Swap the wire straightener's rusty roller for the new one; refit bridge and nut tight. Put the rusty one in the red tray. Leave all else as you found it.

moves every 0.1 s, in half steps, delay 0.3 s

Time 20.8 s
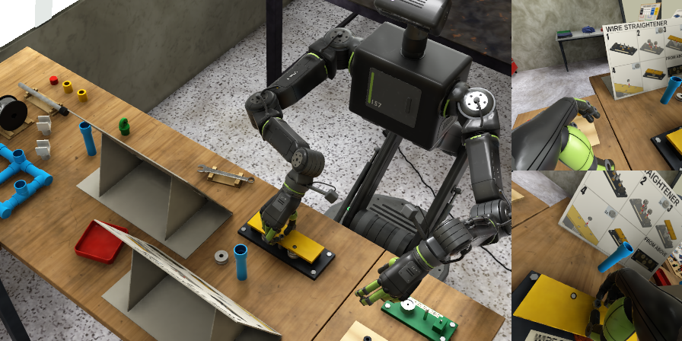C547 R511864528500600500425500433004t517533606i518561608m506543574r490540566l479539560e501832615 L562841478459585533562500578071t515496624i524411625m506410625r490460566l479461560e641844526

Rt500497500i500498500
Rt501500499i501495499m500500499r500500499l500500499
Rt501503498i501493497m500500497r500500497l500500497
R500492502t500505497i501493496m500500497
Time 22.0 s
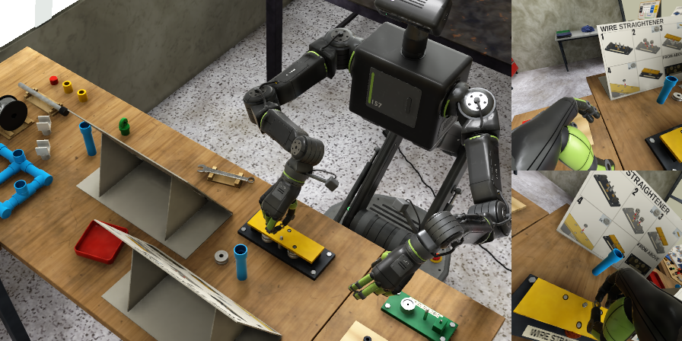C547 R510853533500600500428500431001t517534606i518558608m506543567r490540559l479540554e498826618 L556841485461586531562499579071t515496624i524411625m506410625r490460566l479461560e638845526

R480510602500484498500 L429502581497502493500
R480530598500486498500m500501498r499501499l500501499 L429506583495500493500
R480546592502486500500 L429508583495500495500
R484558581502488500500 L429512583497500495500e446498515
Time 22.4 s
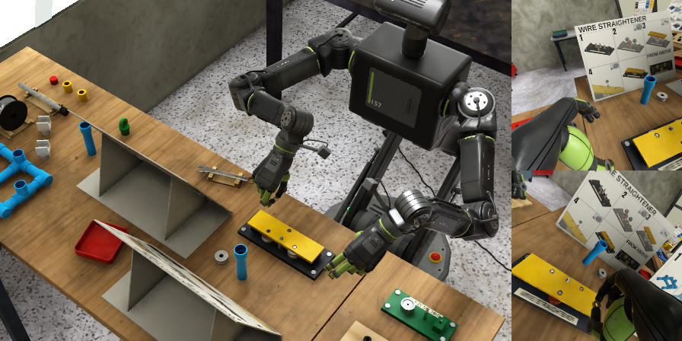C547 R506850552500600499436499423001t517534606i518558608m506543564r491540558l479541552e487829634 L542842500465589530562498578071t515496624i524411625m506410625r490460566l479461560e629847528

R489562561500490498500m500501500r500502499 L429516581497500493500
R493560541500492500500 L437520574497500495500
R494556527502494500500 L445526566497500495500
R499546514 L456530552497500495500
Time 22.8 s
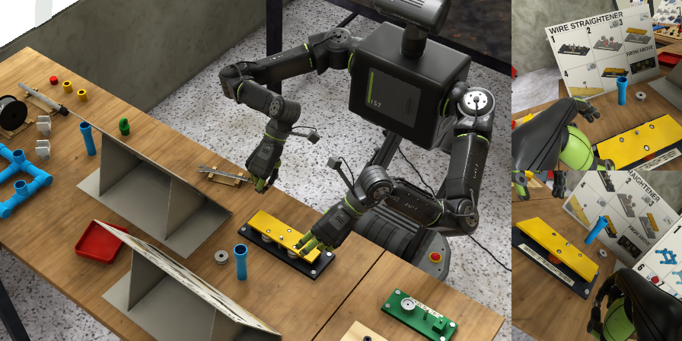C547 R502864570500600500444500417002t517534606i518558608m506545563r490542556l478541552e481836654 L524845520470591527562497579071t515496624i524411625m506410625r490460566l479461560e617847531

R501532506500498500500 L469532538
R503520503 L480532524498502498500
L491528512
L499518506
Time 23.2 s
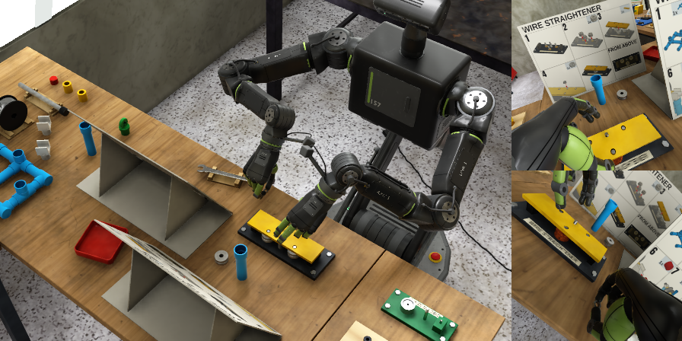C547 R501873573500600500446500416002t517534606i518558608m506545563r490543556l478541551e480840661 L515853530472593525562497579071t515496624i524411625m506410625r490460566l479461560e609849536

hold
hold
hold
hold
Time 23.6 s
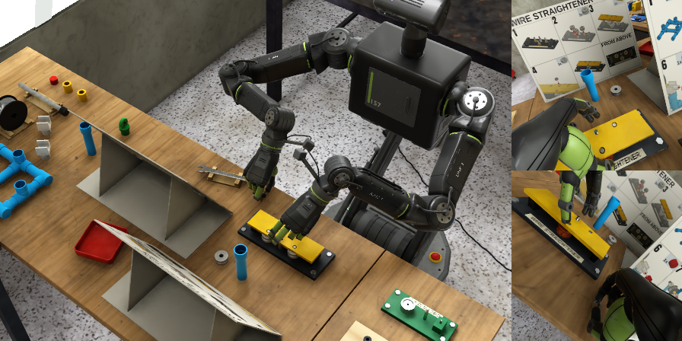C547 R501874573500600500446500416002t517534606i518558608m506545563r490543556l478541551e480841661 L514856531473593525562497578071t515496624i524411625m506410625r490460566l479461560e608851537

hold
R502498498
R503498497 L504498499
hold
L504498499
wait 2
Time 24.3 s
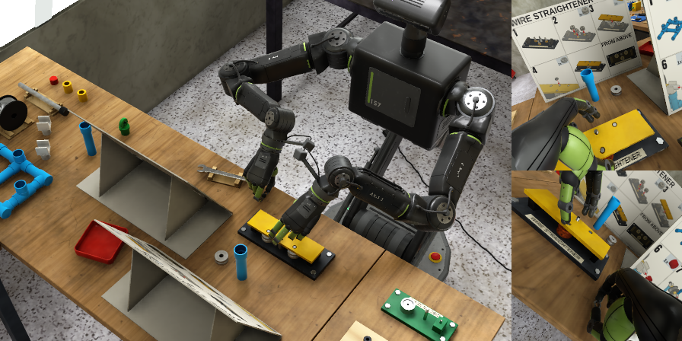C547 R501874573500600500446500416002t517534606i518558608m506545563r490543556l478541551e480841661 L514856531473593525562497578071t515496624i524411625m506410625r490460566l479461560e608851537

R504500501
R504504501
R502506500
R502508500t501505497i501495498l500500499
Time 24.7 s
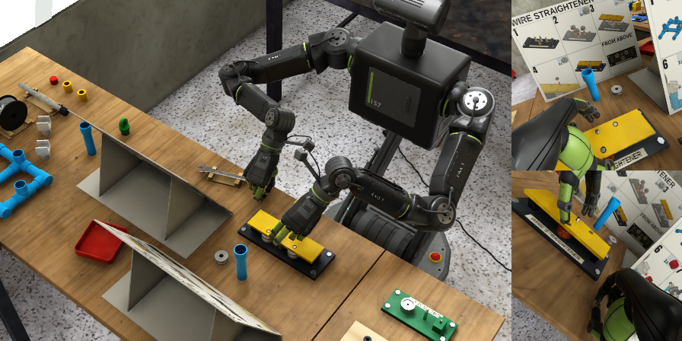C547 R502874573500600500446500416002t517534606i518558608m506545563r490543556l478541551e480841661 L514856531473593525562497578071t515496624i524411625m506410625r490460566l479461560e608851537

R502506500
R502504500
R502502500
hold
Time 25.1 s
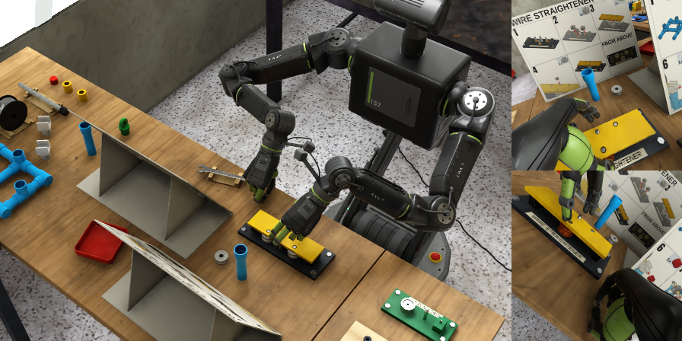C547 R502876573500600500446500416002t518535605i518558608m506545563r490543556l478542551e481842661 L514856531473593525562497578071t515496624i524411625m506410625r490460566l479461560e608851537

R502500500
R502502500
hold
R502500500
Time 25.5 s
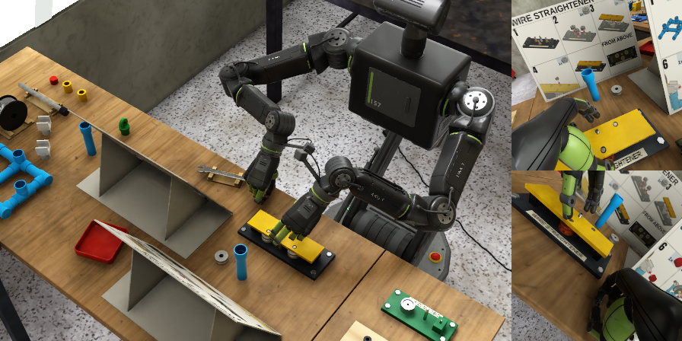C547 R502876573500600500446500416002t518535605i518558608m506545563r490543556l478541551e481842661 L514856531473593525562497578071t515496624i524411625m506410625r490460566l479461560e608851537

R502502500
R502498500
hold
hold
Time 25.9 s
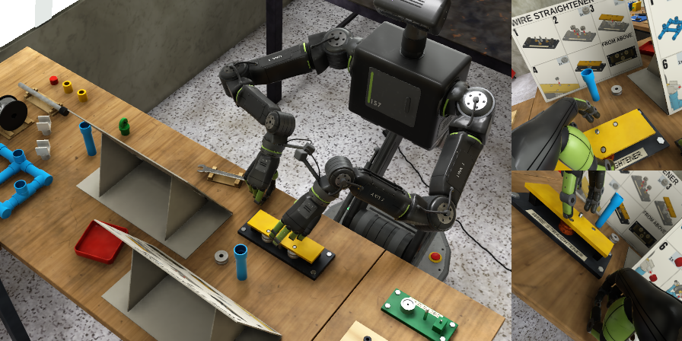C547 R501877573500600500446500416002t518535605i519558608m506545563r490543556l478541551e481842661 L514856531473593525562497578071t515496624i524411625m506410625r490460566l479461560e608851537

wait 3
Rt501504499
Rt500502500i500497499 L502500500
Rt500499500i500501500 L502504498
Rt500498500i500502500 L504506499500498500500
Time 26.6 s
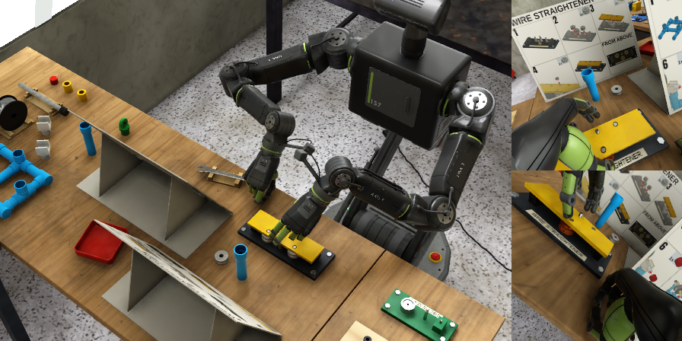C547 R501877573500600500446500416002t518535605i518558608m506545563r490543556l478541551e481842661 L514856531473593525562497578071t515496624i524411625m506410625r490460566l479461560e608851537

R502496500t500496501i500504500 L504506499
R502488500t499492502i499509500m500499503r500499502l500499502 L502508500
R502476500t499493501m500500506r500497504l500499503 L502508500
R504466501t499497500i499504500m500500506r500498506l501498506 L502506500
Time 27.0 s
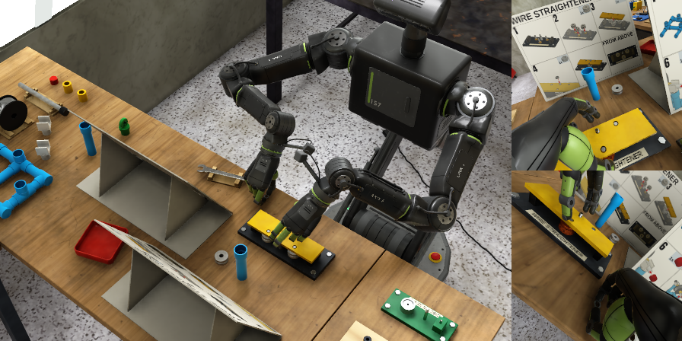C547 R501876573500600500446500416007t518531606i518561608m506545563r490543556l478541551e481842661 L514858530473593525562497579071t515496624i524411625m506410625r490460566l479461560e609852537

R504456501498498498500m500500506r500499504l500500504 L504506499
R502444502495498493500m500499505l500500502 L504506499
R499438504492500488500m500499504r500500502l500500502 L502506500500498500500
R500446502489500483500 L502504502
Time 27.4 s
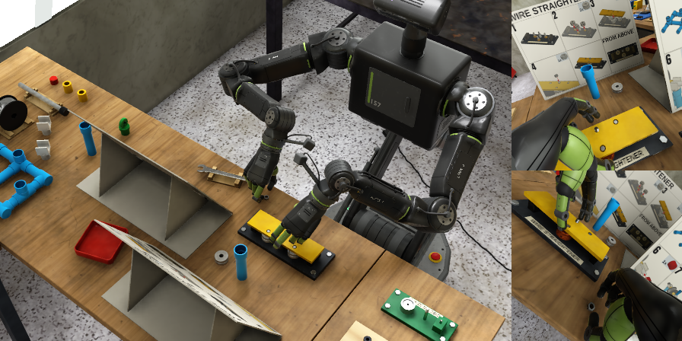C547 R502868573501600499447500415014t517526607i517567608m506544571r490540562l478540556e480839660 L515860530473593525562497579071t515496624i524411625m506410625r490460566l479461560e609853537

R500458502488500481500r500500502 L502504502
R500470502489500483500m500500501r500500502l501500502 L502504500
R500482502490500488500r500500502 L502504498
R500490502494500490500r500500502
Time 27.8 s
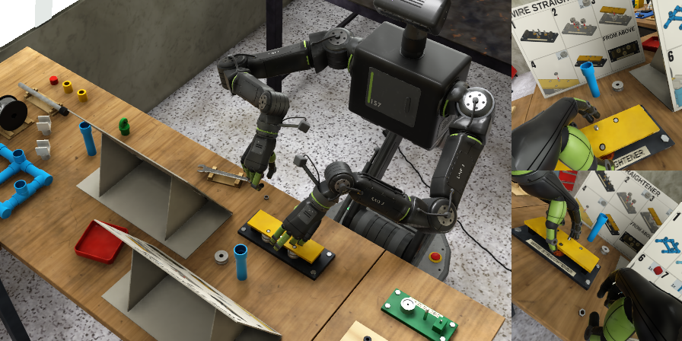C547 R501858573514599492447500415014t517527607i517567608m506544574r490540564l478540558e479836664 L514861530473593525561497579071t515496624i524411625m506410625r490460566l479461560e610854538

R502496500495500493500 L504500501
R502496500
hold
hold
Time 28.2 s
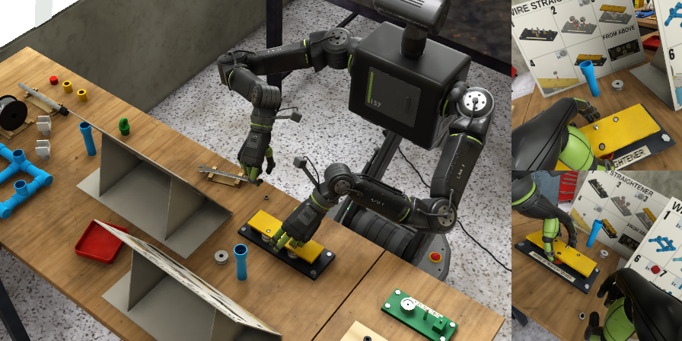C547 R501857573520597487447500415014t517527607i517567608m506543574r490540566l479540559e479836667 L514862530473593525561497579071t515496624i524411625m506410625r490460566l479461560e610855538

hold
Rt501500501i500501502
Rt501494508i498508510
Rt500481516i497523516
Rt499469516i498531513
Rt500471508i500524505
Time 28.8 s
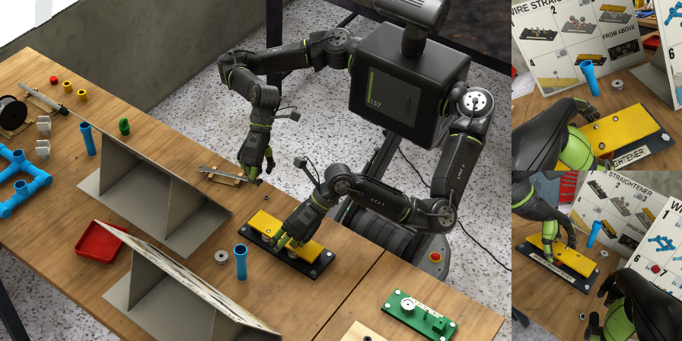C547 R501857573520597487447500415020t518523612i516573616m506544574r490540566l479540559e479836667 L514862530473593525561497579071t515496624i524411625m506410625r490460566l479461560e610855538

Rt498480500i501513499
Ri501506499
hold
hold
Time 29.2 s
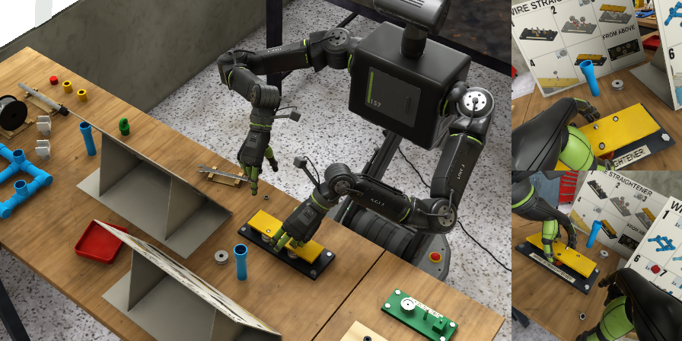C547 R501857573520597487447500415066t517492624i515602625m506544574r490540566l479540559e479836667 L514862530473593525561497579071t515496624i524411625m506410625r490460566l479461560e610855538

hold
Rt500511501i500489501 Lt500495500i500505500m500505500
Ri500488501
Rt500514500i500487500 Li500505500m500505500
Rt500511500i500489500 Lt500496500i500505500m500505500
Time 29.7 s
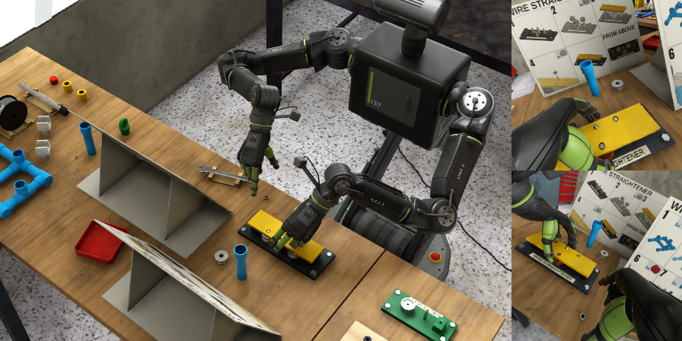C547 R501857573520597487447500415067t516491624i515601625m506544574r490540566l479540559e479836667 L514862530473593525561497579069t515495624i524412625m506411625r490460566l479461560e610855538

Rt499513500i499488500 Lt500496500i500505500m500505500
Rt500505500i500496500 Lt500496500i500501500m500501500
Rt500514499i501488499m500500498r500500498l500500499 Lt500496500i500499500m500499500
Rt500504500i500497500m499500500r500499500l500499500 Lt500496500
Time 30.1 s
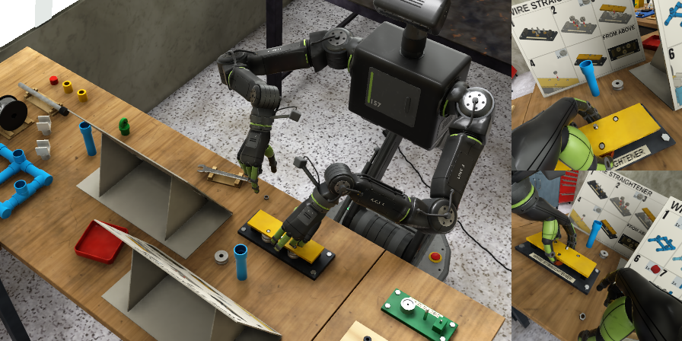C547 R501857573520597487447500415041t515508624i515584626m506544574r490540566l479540559e479836667 L514862530473593525561497579057t515489624i524418625m506417625r490460566l479461560e610855538

Rt500503500m500500501r500500501 Lt500501500m500501500
Rm500500501r500500501 Lt500490499i499507500m500507499l500500499
Lt501477496i499513499m500512497r500500497l501500497
Lt502468493i499517498m500516496
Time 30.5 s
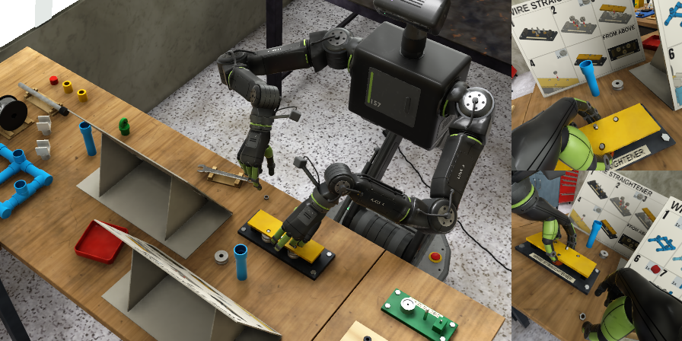C547 R501857573520597487447500415030t515516624i515578625m506544574r490540566l479539559e479836667 L514862530473593525561497579054t515487624i524418625m506417625r490460566l479461560e610855538

Li499515498r500500497l501499497
Lt502468492i499517497m499517496r500500497l501500497
Ll500500498
Lr500500497l500500498
hold
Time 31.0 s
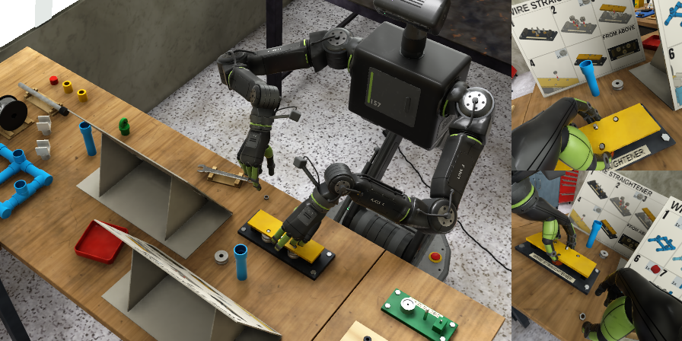C547 R501857573520597487447500415031t515515624i515578625m506544574r490540566l479539559e479836667 L514862530473593525561497579051t515485624i524419625m507419625r490460562l479460556e610855538

Lt503468492r500499497l500499498
R511498506500504500500 L502492500
R523498515498508500500 L502484500
R532496523498514500500 L504474501r500499499l500499498
R538492525496518499500 L504464501
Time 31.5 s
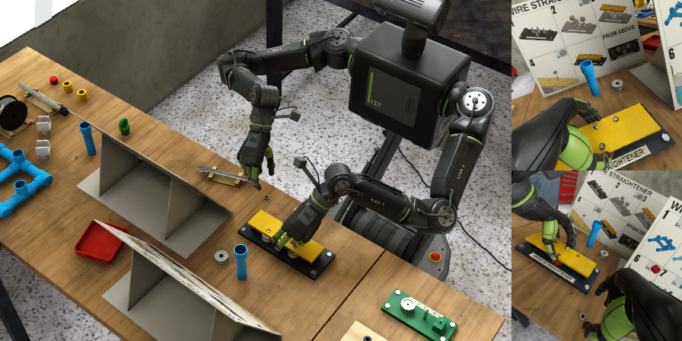C547 R501857573520597487446500416031t515515624i515578625m506544574r490540566l479539559e479836667 L514862530473593525561497579051t515485624i524419625m506419625r490460558l479460553e610854538

R543490520496522499500 L504454499
R546488514496528499500 L507446495500500502500r499499499
R546486506494532499500 L516444483501500504500
R545484500492534498500 L530444468503500505500
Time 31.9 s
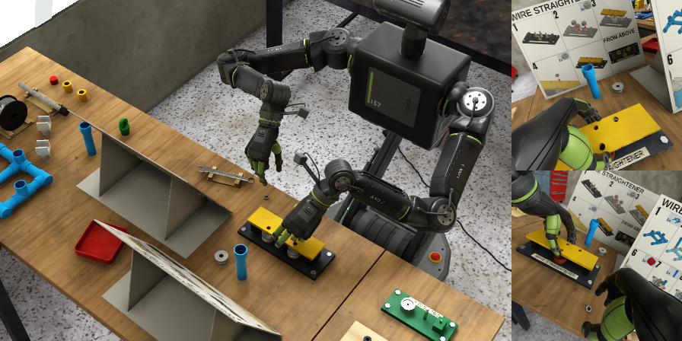C547 R508856578519596482437498423031t515515624i515578625m506544574r490540566l479539559e479836667 L515857530473593525561497579051t515485624i524420625m506419625r490459557l478459551e608851537

R541484493494534499500 L543450454503502505500
R538482488494534501500e513478423 L554454442503502505500
R534484485494534501500e512466429 L562464432503500505500
R531484482492536498500e518460428 L568470425503500507500
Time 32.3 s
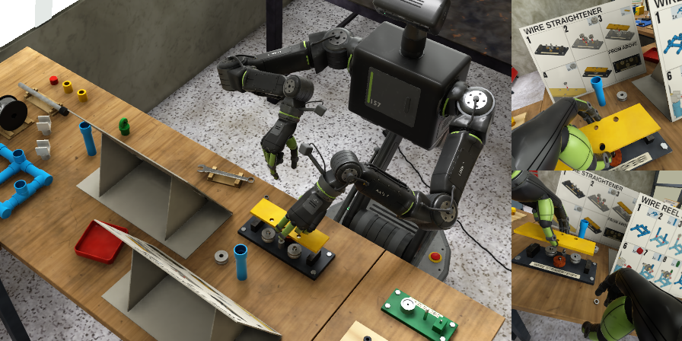C547 R517853578515595472420495441031t515515624i515578625m506544574r490540566l479539559e480836655 L519845525470592526561497579051t515485624i524420625m506419625r490458556l478459551e611846534

R528484475492536498500e517442434 L570476423505500507500
R524484473492536498500e521418441 L572482424505500507500e529496488
R521484472492536498500e526408446 L571488421503500507500e552496485
R517486471492536498500e534416450 L567496427501500504500
